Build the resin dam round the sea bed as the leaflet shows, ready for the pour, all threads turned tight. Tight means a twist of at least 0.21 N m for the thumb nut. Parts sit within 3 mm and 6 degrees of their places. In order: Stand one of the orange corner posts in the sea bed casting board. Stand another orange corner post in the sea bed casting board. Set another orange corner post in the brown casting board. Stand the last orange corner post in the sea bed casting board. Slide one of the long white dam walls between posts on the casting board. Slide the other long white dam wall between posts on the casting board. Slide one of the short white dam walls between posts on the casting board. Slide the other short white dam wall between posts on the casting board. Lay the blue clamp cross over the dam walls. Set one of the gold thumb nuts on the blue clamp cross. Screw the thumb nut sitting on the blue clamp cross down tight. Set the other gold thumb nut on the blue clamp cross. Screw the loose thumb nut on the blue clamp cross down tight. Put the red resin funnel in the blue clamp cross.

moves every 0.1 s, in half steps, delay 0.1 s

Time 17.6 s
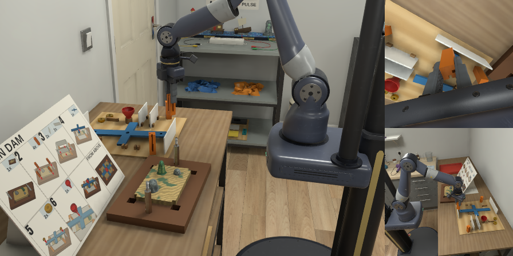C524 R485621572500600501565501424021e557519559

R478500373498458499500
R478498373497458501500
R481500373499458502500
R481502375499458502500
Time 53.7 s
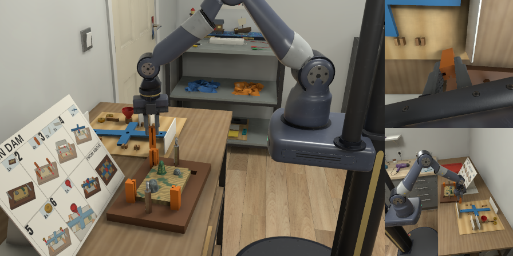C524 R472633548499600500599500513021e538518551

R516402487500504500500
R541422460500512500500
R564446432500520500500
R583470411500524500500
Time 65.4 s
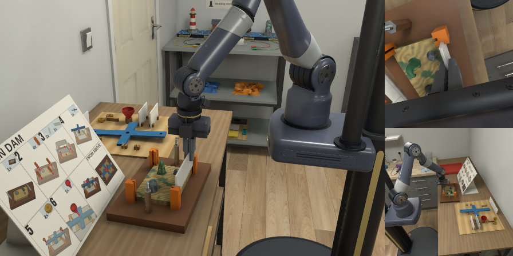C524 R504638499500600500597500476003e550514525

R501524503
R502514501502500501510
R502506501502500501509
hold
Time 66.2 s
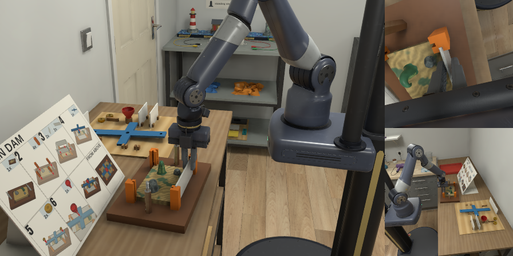C524 R504643500499600500597501476012e548516524

R499456504
R488432514499502502500
R470422531499504502504
R441444557498506503500
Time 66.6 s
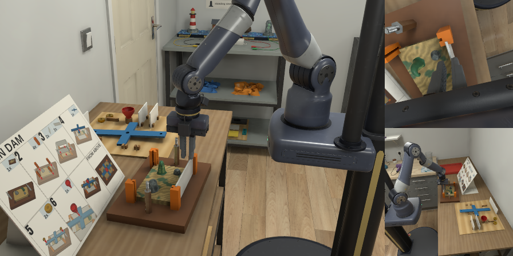C524 R500630503498600500597502475012e554510529

R415476583497508505507
R401496596497508508500
R399500599498506511503
R400498597500504512500
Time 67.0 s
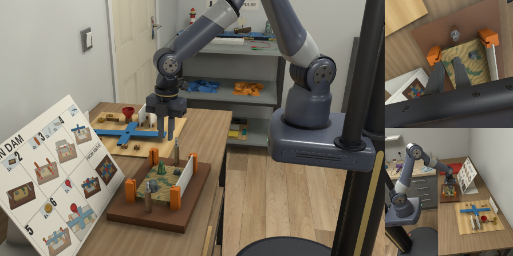C524 R480627521493600498595506469022e546513539

R399498596500502512503
R397500598501500513500
R400500597502500516503
R399500596502498518500
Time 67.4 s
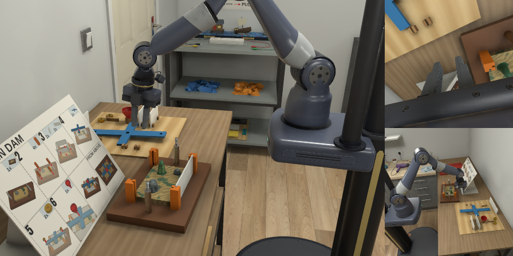C524 R458627542484599498594514469028e536520549

R399498596504496519504
R397498598505496518500
R397498598507496519503
R397500598507494522500
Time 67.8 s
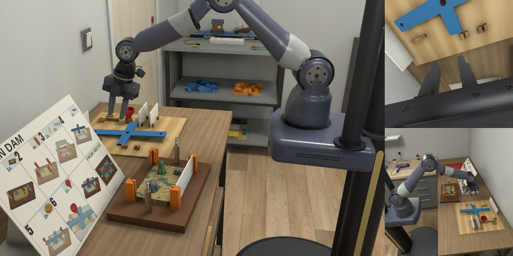C524 R435627563472596500592527472035e527531558

R396498597511492524500
R396496597511492527500
R395498598513492528505
R403502589516492527500
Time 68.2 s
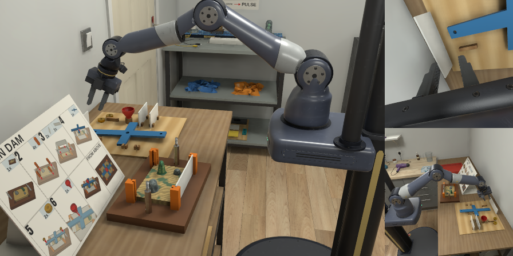C524 R412626584456590505587544480040e518548567

R416508577514492526500
R448520547508496517500
R478530519
R494520501502500504500
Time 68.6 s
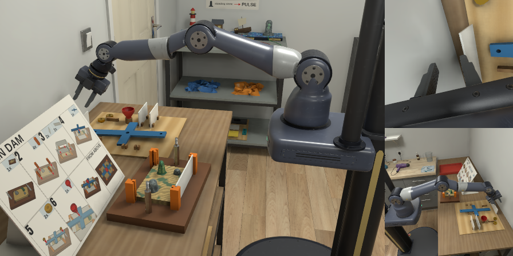C524 R400630595446584509582555486040e514565572

R501506498
hold
hold
R503510499500500500496
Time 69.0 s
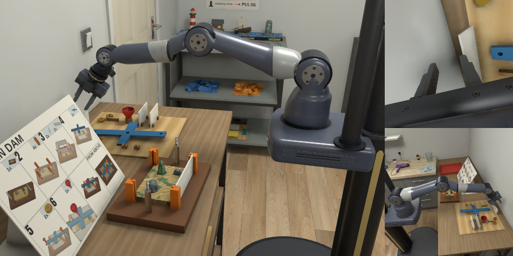C524 R400631595445583509582556486040e514564572

R506522499500500500494
R506534499
R504538501
R504542501
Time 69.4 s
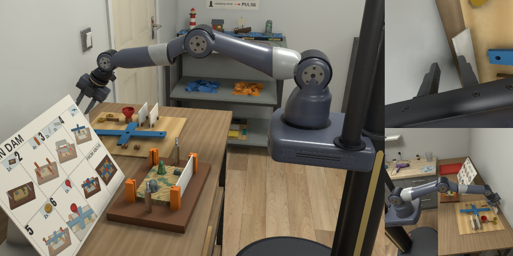C524 R401638594445583509582556486034e513567572

R503540502
R502532501
R503522499
R503510499
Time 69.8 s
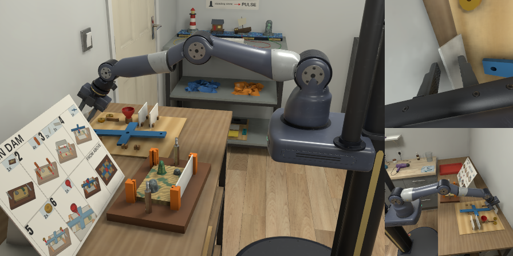C524 R401646595445583509582556486034e513572572

hold
R502498501
R502496501502500501466
hold
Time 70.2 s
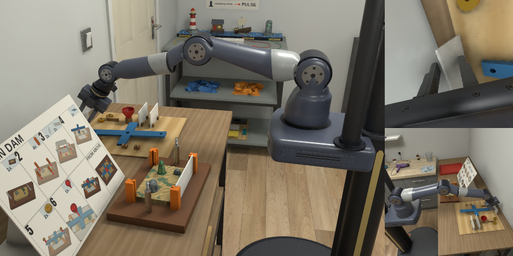C524 R401646595445583510582556487031e513572572

R501498498499500502500
hold
hold
hold
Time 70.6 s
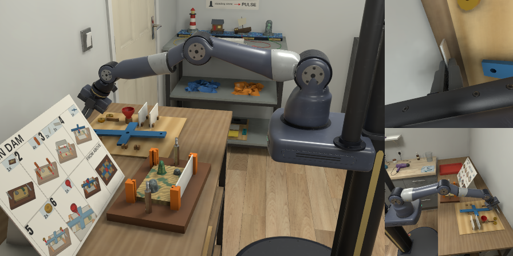C524 R401646594444582509581557486003e513572572

hold
hold
R504478501
R504456501
R504428501
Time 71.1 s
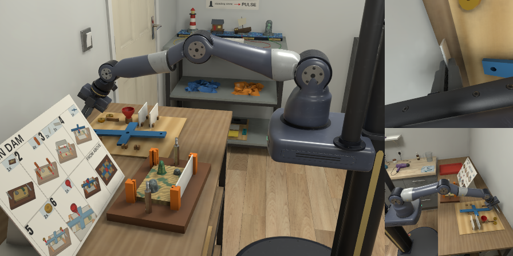C524 R401642594444582509581557487003e513568572

R506414499
R507402500
R506398499
R506400499
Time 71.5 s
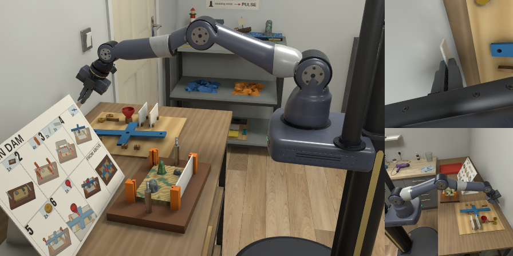C524 R402622594444582510581557486003e516556572

R506402499
R508402498
R513404492499500497500
R534420463495502489500
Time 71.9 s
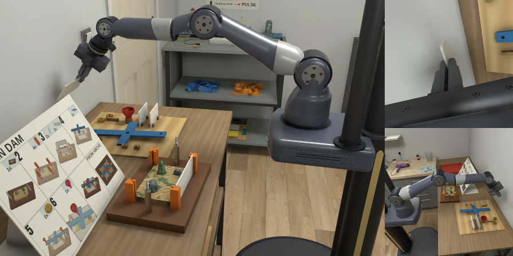C524 R403601593445583509582556486003e519549571

R558446430492504480500
R578472407488504475500
R587494397487506472500
R590502392490506472500
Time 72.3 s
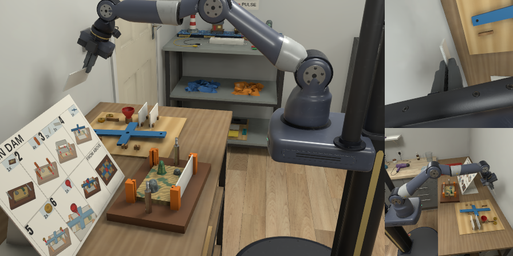C524 R418594576459591504589541480003e526533563

R591502390491506473500
R589502393495504475500
R589502393497504476500
R589502393498502477500
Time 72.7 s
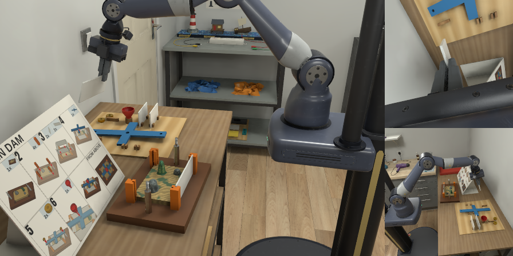C524 R437595552477597502594523475003e534522552

R589500393498502477500
R589500393500502478500
R588500395502500482500
R588500395504498483500
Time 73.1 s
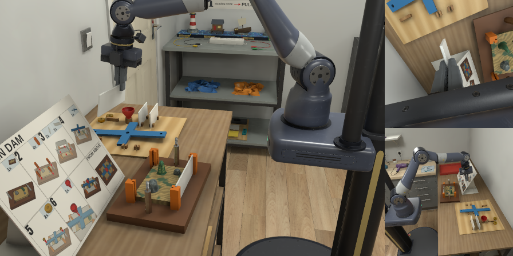C524 R455595530491600503596509474003e542515543

R585502396505498484500
R578518407506498487500
R566540421505498489500
R540562454
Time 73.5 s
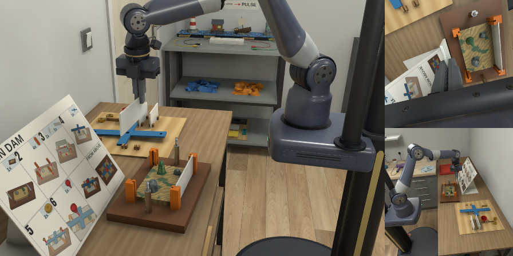C524 R472599510500600508597502476003e547513533

R517580482499498497500
R504586501
R503582502
R503564502
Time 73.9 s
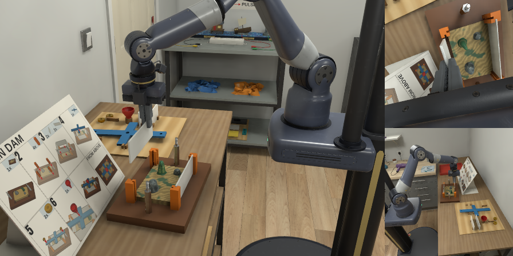C524 R474617507502600508597500477003e542518530

R502542501
R502518501
hold
hold
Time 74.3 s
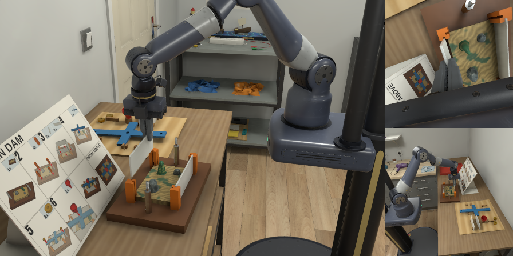C524 R474623507502600508597500477003e540520529

hold
R502498501
R501502503
R502506504499502502500
R502508504
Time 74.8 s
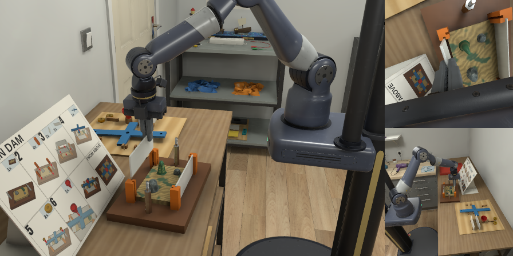C524 R474624507501600507597500476003e540520529

R503506502
R502506501
R502508501
R502508501
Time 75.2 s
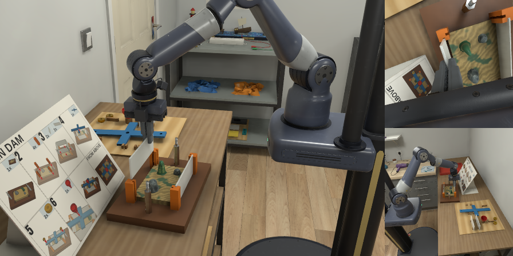C524 R474626507501600507597501476003e539521529

R503506502
hold
R502500501
hold
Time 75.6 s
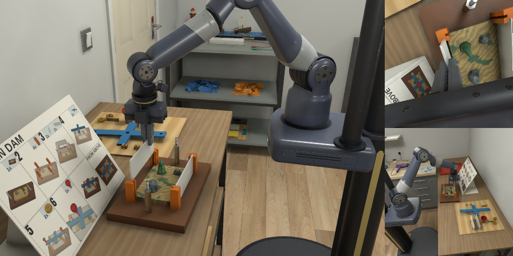C524 R474627507501600507597501476003e539521529

hold
R502512501
R502526501
R503538502
R502540504
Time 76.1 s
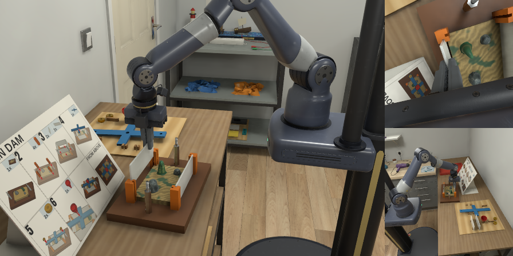C524 R474632507501600507597501476003e537524528

R502538504
R502534501
R502524501
R502514501502500501510
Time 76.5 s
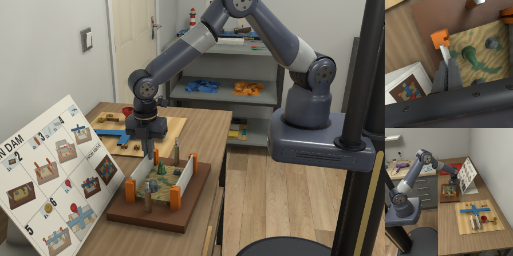C524 R474640507501600507597501476003e534527527

R503506502502500501509
R503500502500500500500
hold
R502498501
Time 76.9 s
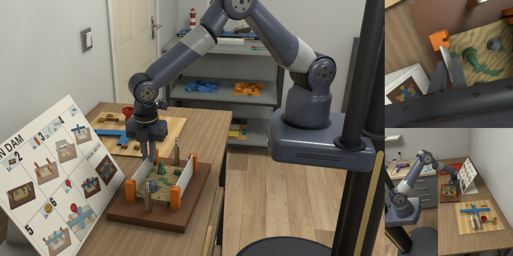C524 R474641508501600508597501476012e534528527

hold
hold
hold
R502478501
R501456506500500500503
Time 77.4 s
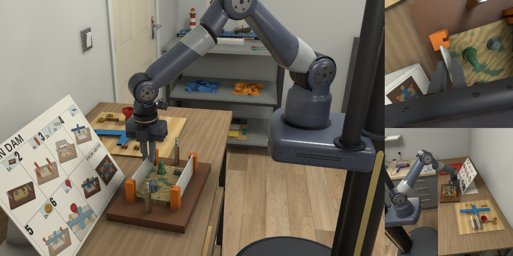C524 R474640507501600508597501476012e534527527

R497442534
R494440568497498501504
R488460602
R483484628497496501503
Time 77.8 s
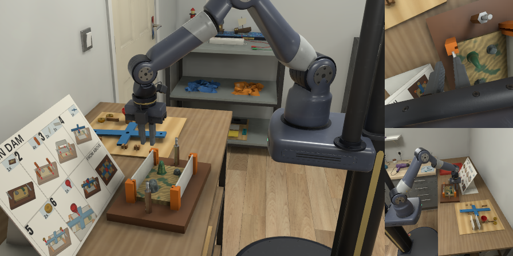C524 R472629520501600507597501477018e538521536

R483498639
R483500639497496501504
R483498639497496501500
R483498639497496501504
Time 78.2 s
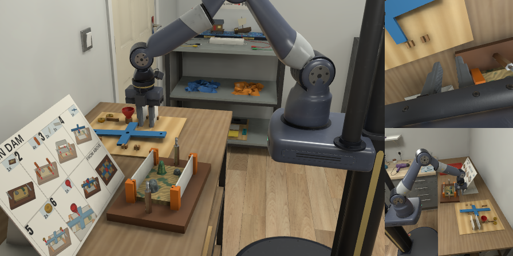C524 R467629551501600504598500480025e536520551

R482498637
R482500637497498501504
R483500639497496501500
R482498637499496502504
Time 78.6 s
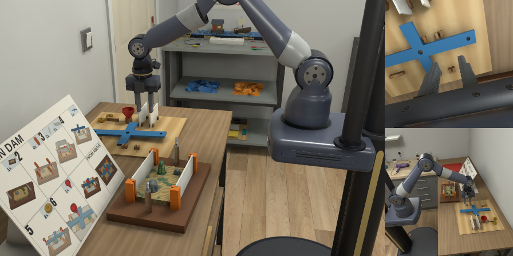C524 R463629580501600502598500482033e533525566

R481498638499498502500
R482500637497498501500
R483504628497496501500
R487510611
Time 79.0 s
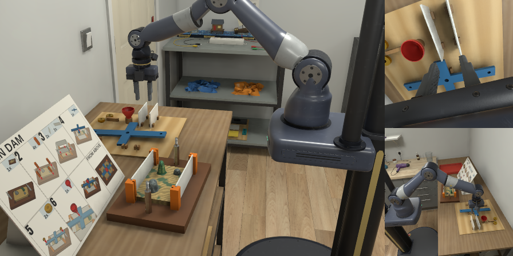C524 R458629610500600500599499485037e530535582

R492522567
R498530525502500501503
R501520503
hold
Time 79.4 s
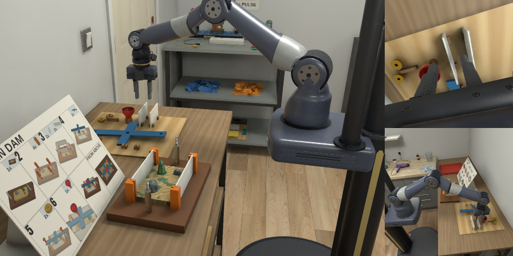C524 R457634619500600500599500485040e528541587

hold
hold
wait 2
R500514500500500500484
R500532500500502500478
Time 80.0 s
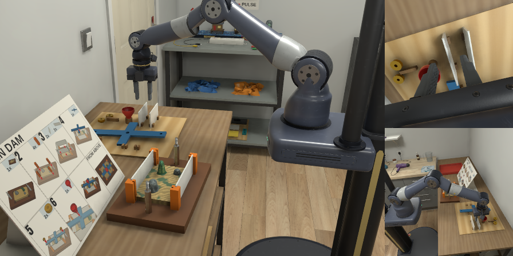C524 R457634619500600500599500485039e527542587

R502544501
R503546499
R503540499
R503532499
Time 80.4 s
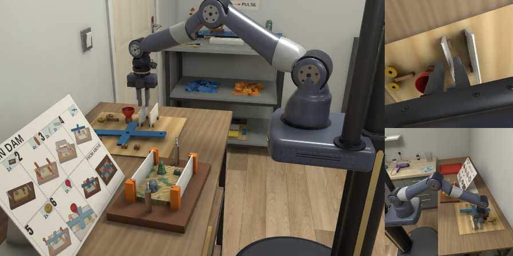C524 R457644619500600500599500484018e525547588

R502516501501500503500
hold
hold
R501498498500500500482
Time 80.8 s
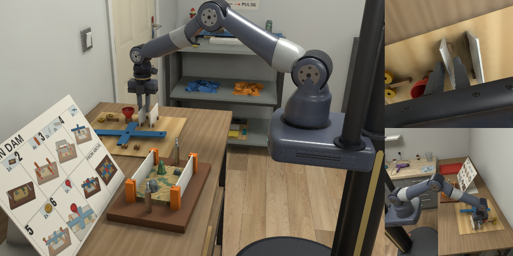C524 R457647619499600500599501484018e525548588

hold
hold
hold
hold
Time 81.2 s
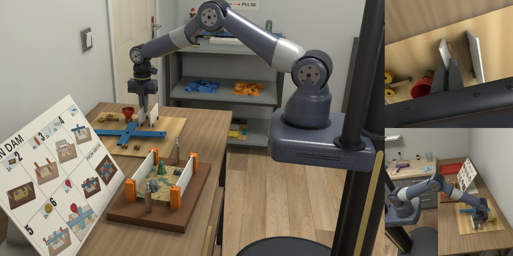C524 R457647619499600500599501484004e525548588

hold
R503478499
R503454499
R503424499
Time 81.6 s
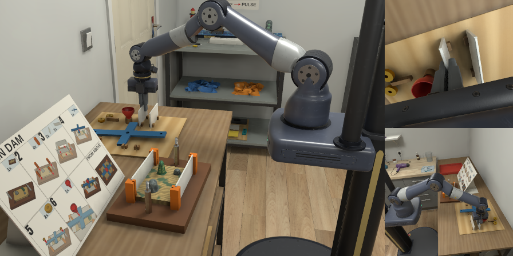C524 R457643619499600500599501484003e526545587

R502406497500502500500
R507396486500508500500
R513396470500514500500
R522412440501526498500
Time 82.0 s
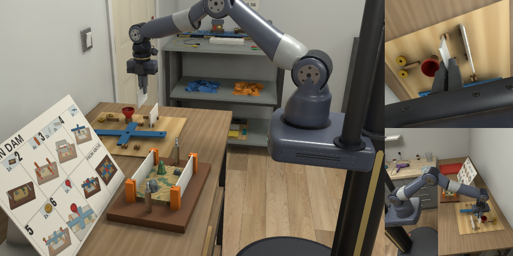C524 R458622616499600501598501479003e532533584

R532432411499538497500
R541458386498548499500
R548482376500556500500
R548494372500558500500
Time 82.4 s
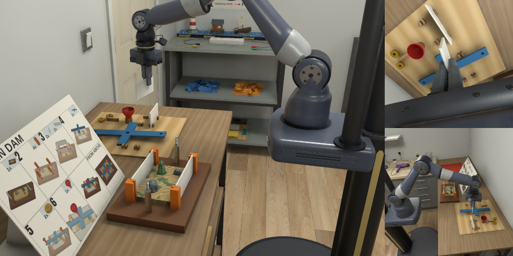C524 R466612593499600501585501447003e541518571

R548498372498558499500
R550498373498558499500
R550498370498558499500
R548498372500558500500
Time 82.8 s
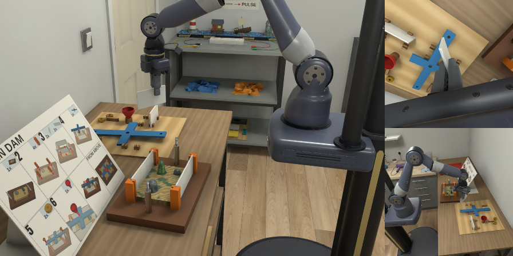C524 R477612565500600501554501416003e549509558

R548500372500558500500
R548498372498558499500
R547498373497558501500
R548500372497560501500
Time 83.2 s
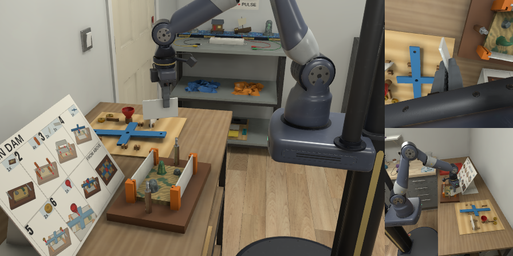C524 R487612537500600501514501401003e556505547

R546506375498558499500
R537532400498546499500
R526558428500532500500
R514560464500518500500
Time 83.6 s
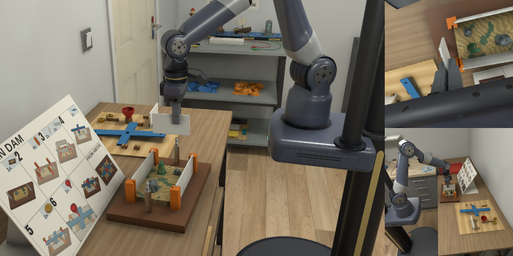C524 R495619515500600501479501402003e557506537

R505546489
R502524501
hold
hold
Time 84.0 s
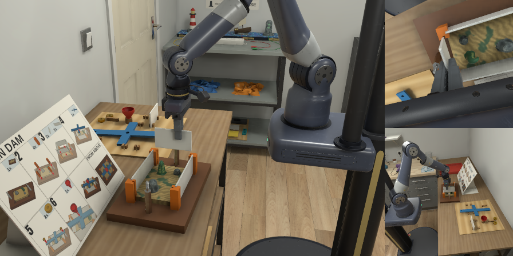C524 R496625513500600501476500403003e554508535

hold
hold
hold
R501498503
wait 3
R502502501499500502500
R502506501
R502508501499502502500
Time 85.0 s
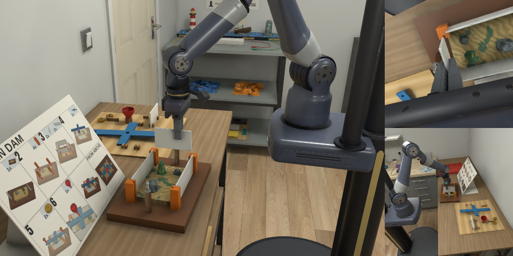C524 R496625513499600500477500403003e553508535

R499508502
R501508503
R502508501
R502510501
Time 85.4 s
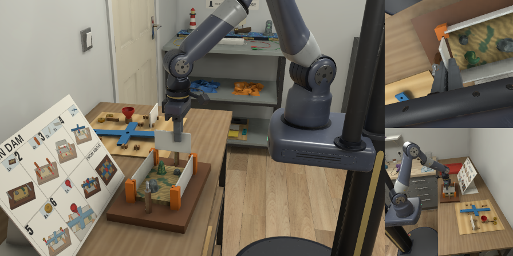C524 R496628513499600500476500403003e552509535

R502508501
R501506503
hold
hold
